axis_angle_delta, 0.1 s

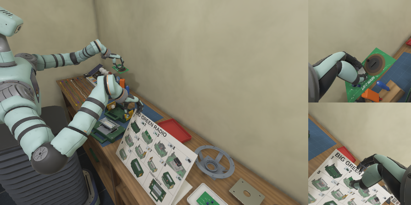R 453 -380 322, 7 0 -100, 100 2 7, 38, tips 13 14 105, 18 64 105, 4 65 105. L 581 115 381, 24 1 -97, -97 -1 -24, 16, tips 13 -24 104, 17 -53 106, 3 -54 105. Base. Camera 207 -927 738, 47 72 -51, 85 -53 4

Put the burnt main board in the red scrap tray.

right position: 0.0 0.3 0.1; rotation: -1.00 -0.08 -0.02 0.2; gripper: 3.8; thumb: 0.0 0.0 0.0; index: 0.0 0.0 0.0; middle: 0.0 0.0 0.0
left position: 0.0 0.3 0.0; rotation: -0.98 -0.07 0.17 0.2; gripper: 0.2; thumb: 0.2 -2.0 -0.7; index: 0.0 1.4 -0.5; middle: 0.0 0.8 -0.3
base: 0.2 -1.0 0.2
